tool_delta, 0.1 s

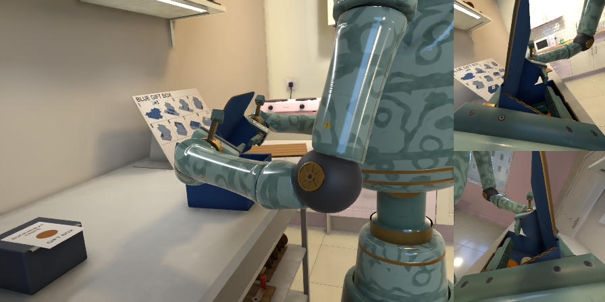R 20 159 943, -34 1 -94, -79 -55 29, 69. L -9 160 876, 33 -1 94, 79 54 -27, 65. Base. Camera 1173, -2 21 98, 100 8 0

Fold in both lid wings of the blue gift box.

R499493493501500493527 L497509502500501507498 B500500500
